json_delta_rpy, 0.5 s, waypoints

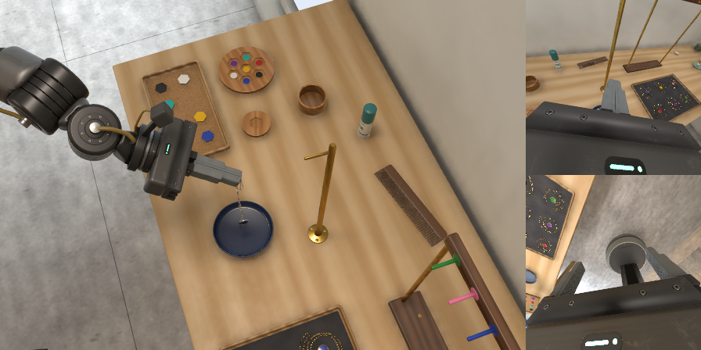R 495 65 1082, 0 0 -100, 0 -100 0, 110. L 355 614 1022, 88 26 -40, 28 -96 -1, 0. Camera 576 313 1777, -21 38 -90, 90 43 -3

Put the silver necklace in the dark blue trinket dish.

{"right": {"position": {"x": 0.2, "y": 0.0, "z": -0.2}}, "left": {"position": {"x": 5.4, "y": -17.1, "z": -123.7}, "rotation": {"roll": -4.7, "pitch": 15.4, "yaw": -0.7}}}
